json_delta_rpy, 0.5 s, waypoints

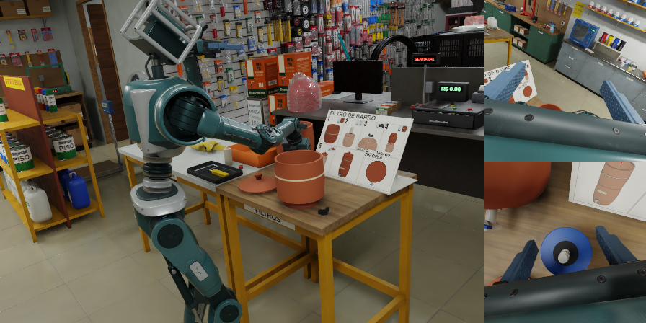R 608 107 79, 32 28 -90, 66 -75 0, 85. L 348 126 599, 66 -75 -7, -74 -66 11, 110. Base. Camera -219 -1339 643, 34 89 -31, 92 -39 -11

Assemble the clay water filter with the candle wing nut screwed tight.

{"right": {"position": {"x": 0.4, "y": -0.3, "z": 0.1}, "rotation": {"roll": 0.0, "pitch": -0.1, "yaw": 0.0}, "grip": 0.41}, "left": {"position": {"x": 0.0, "y": -0.2, "z": 0.1}}}
